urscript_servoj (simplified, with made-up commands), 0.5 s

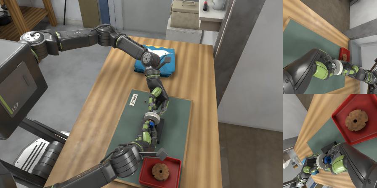R joints 73 25 -63 70 -74 63 -75, 590 26 94, -13 99 -4, 38 1 -93, 20, tips 14 31 124, 23 67 125, 6 66 125, -10 43 55, -22 42 50. L joints 80 45 -80 79 123 -47 69, 592 96 94, -16 -97 -18, -76 0 65, 15, tips 17 -33 124, 24 -63 125, 6 -62 124, -10 -43 56, -22 -42 51. Torso joints 241. Base. Camera 664 -398 742, -16 65 -74, 97 25 1
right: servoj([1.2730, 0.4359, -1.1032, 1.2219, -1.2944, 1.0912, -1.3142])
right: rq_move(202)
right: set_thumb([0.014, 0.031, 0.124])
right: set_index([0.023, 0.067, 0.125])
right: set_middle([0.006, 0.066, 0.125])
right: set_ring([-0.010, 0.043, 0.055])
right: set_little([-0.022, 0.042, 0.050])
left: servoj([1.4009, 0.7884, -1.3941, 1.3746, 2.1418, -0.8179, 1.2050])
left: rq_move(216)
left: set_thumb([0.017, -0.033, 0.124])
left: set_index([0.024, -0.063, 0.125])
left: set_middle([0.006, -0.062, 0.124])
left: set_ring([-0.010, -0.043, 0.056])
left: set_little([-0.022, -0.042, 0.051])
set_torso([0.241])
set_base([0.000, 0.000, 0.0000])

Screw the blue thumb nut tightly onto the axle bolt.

right: servoj([1.3348, 0.3257, -1.1096, 0.9633, -1.1406, 1.3401, -1.2016])
right: rq_move(241)
right: set_thumb([0.017, 0.049, 0.117])
right: set_index([0.023, 0.059, 0.123])
right: set_middle([0.006, 0.058, 0.122])
right: set_ring([-0.011, 0.043, 0.055])
right: set_little([-0.022, 0.042, 0.051])
left: servoj([1.0361, 0.8582, -1.0941, 1.5927, 2.0828, -0.3421, 0.5112])
left: rq_move(255)
left: set_thumb([0.017, -0.049, 0.119])
left: set_index([0.022, -0.054, 0.123])
left: set_middle([0.006, -0.054, 0.121])
left: set_little([-0.021, -0.041, 0.051])
set_base([0.000, 0.000, -0.0002])
